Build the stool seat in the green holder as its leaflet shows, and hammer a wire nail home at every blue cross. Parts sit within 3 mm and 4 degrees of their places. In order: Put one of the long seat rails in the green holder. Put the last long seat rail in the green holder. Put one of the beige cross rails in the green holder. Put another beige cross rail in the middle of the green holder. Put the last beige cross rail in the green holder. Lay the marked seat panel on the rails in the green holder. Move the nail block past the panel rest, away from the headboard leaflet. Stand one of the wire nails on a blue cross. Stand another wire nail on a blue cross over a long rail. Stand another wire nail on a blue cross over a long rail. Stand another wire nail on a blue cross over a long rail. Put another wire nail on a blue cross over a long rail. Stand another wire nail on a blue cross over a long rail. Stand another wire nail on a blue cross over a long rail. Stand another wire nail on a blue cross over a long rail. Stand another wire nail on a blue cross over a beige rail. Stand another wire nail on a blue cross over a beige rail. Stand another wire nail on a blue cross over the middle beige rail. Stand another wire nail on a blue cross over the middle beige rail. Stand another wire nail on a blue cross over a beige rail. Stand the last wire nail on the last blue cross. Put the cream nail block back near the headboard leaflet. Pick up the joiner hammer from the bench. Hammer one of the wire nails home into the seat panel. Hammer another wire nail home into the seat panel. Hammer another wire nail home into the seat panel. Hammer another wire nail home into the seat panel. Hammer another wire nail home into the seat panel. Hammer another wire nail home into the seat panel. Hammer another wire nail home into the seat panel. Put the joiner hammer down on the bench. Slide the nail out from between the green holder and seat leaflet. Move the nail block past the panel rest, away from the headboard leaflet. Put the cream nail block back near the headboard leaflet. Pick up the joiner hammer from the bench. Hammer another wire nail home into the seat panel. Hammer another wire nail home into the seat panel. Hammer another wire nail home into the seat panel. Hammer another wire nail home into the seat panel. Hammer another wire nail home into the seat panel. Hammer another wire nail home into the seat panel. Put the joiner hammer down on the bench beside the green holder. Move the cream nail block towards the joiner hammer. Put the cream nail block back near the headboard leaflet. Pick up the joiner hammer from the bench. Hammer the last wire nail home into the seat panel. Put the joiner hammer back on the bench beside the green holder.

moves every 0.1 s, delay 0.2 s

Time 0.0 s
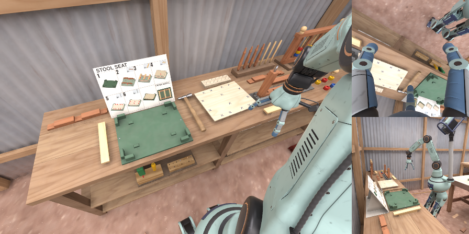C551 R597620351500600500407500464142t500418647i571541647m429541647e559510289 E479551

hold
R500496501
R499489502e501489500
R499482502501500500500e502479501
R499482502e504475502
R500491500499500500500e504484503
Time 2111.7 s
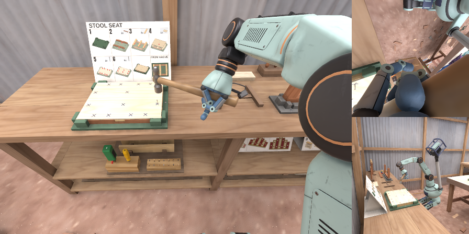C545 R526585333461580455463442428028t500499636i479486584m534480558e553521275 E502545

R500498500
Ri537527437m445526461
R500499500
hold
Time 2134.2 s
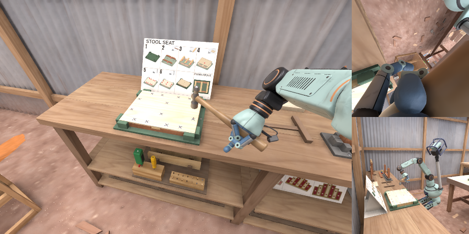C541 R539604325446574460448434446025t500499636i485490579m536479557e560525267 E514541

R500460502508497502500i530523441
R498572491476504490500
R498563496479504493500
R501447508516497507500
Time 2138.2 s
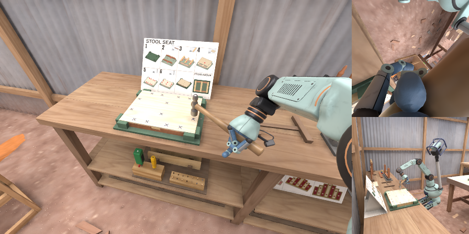C541 R538609325447572455446431451026t500499637i485490578m537478559e560528269 E514541

R500501498496500498500
R498590491471505489500
R499546500485503495500
R503461506511499504500
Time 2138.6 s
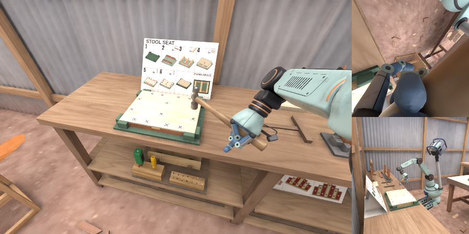C541 R539604326447574458448433448026t500499636i485489579m537478557e560526268 E514541

R501457506507498503500
R501484504
R500503501498500499500
R500505499498501499500
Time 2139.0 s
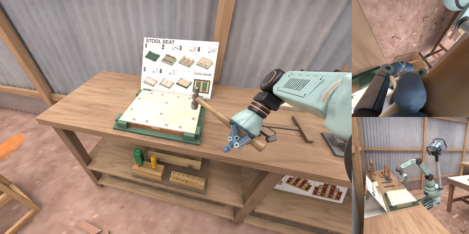C541 R539599327445574463450434443026t500499636i485489579m537478558e561527268 E514541

Ri530524442
hold
hold
hold
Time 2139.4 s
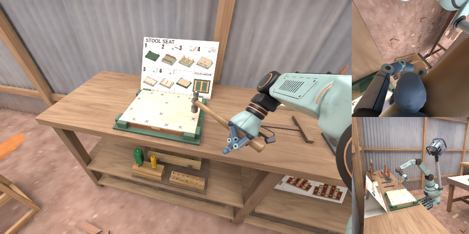C541 R539601327446574459448433447026t500499636i485489579m537478558e561529270 E514541

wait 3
R500465502511497505500
R500447502515495508500
R499515493495500499500i530523441
R497599487471506489500
R498546497487503496500
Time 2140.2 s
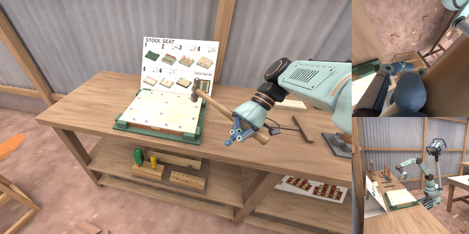C541 R539589328443574465454436439026t500499636i485489579m537478558e560525266 E514541

R503428509523496508500
R500445503511496503500
R498552492481503492500
R498576494475505491500
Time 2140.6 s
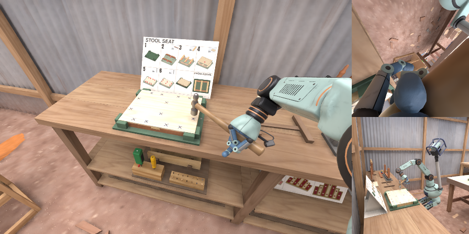C541 R538596327443573463453434442026t500499636i485490579m537478557e561526267 E514541

R501473505507498504500
R503423505519495507500m442528460
R499503498495500497500i530523441
R497586490471505489500
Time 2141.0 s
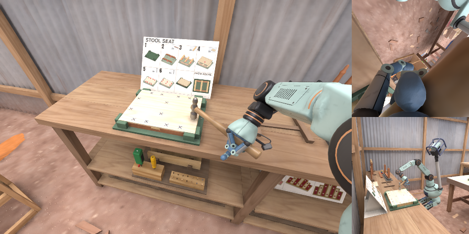C541 R538602325444572459451432446026t500499636i485490579m537478557e561528269 E514541

R499523500491501498500
R504418508524496508500
R499462502505498501500
R498571490474504490500
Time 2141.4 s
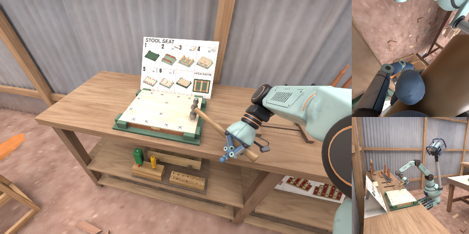C541 R538606325444572458450431448026t500499636i485490579m538478557e561529270 E514541

R498562496479503493500i530524442
R501448508516497506500
R502431503515496505500
R499524495489501495500
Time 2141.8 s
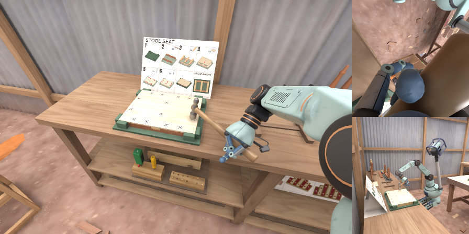C541 R537611325445570453448428453026t500499636i485491578m538478562e561531272 E514541

R498583492473504490500
R500499503499499500500
R504418507522496507500m442528459
R499480500500499500500
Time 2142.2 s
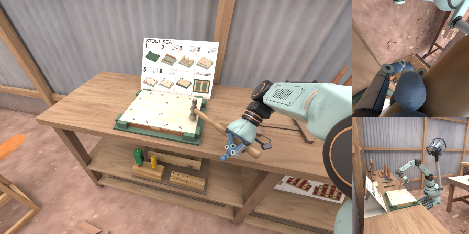C541 R538607325446571454448429452026t500499636i485490578m538478558e561532275 E514541

R497582489471505489500
R498545498484502495500
R503427509522496508500
R501445502511497503500
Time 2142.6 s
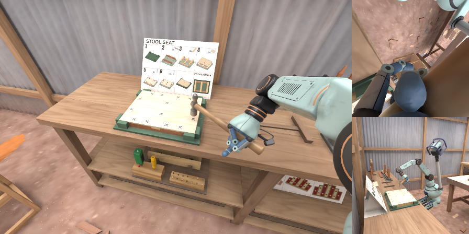C541 R538609325446570453447429454026t500499636i485490578m538478561e561533275 E514541

R499549492481503492500
R498575494474504491500
R501473505508498503500
R503423504520496506500m442529459
